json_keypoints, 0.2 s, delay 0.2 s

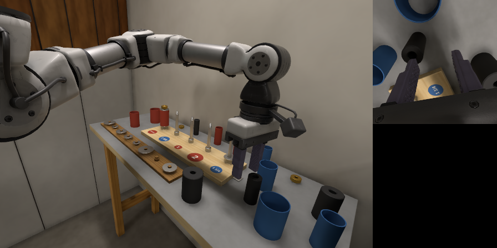R 493 -336 103, -1 0 -100, -82 58 0, 45. Base. Camera 137 -335 327, 86 36 -35, 40 -92 4
{"arm": {"points": [493.7, -336.4, 222.9, 519.7, -355.2, 102.8, 466.3, -317.6, 103.0]}, "base": [0.0, 0.0, 0.000]}

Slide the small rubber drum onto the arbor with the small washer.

{"arm": {"points": [515.0, -360.3, 192.8, 541.6, -378.9, 72.8, 488.1, -341.5, 72.9]}}
